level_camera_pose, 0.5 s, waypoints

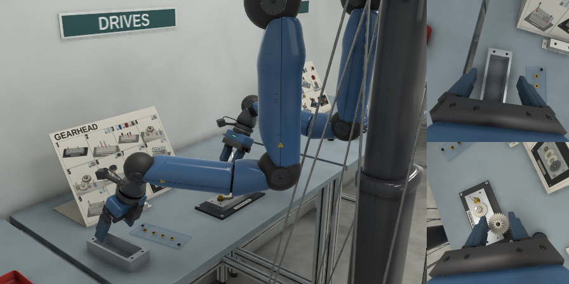R 40 576 1375, -39 88 -28, -59 0 81, 46. L -261 592 1016, -39 87 29, 60 0 80, 88. Base. Camera 677, 0 33 94, 100 1 0
R510644594461588472441500581046 L435648504461587529560500580088 B500500500

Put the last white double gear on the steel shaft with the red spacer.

R514646582464586465431500572037
